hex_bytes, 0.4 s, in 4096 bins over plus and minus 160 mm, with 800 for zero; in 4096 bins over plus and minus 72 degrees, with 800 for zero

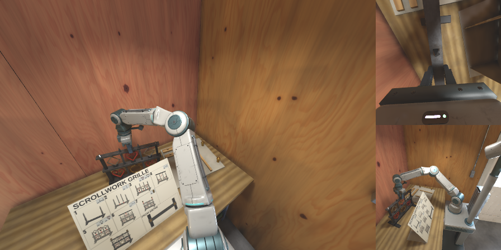R -347 531 562, -1 100 0, 36 0 -93, 27. Base. Camera 790, 0 54 84, 100 0 0

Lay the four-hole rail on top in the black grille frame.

7FE8018217F67FF8008DC800800800
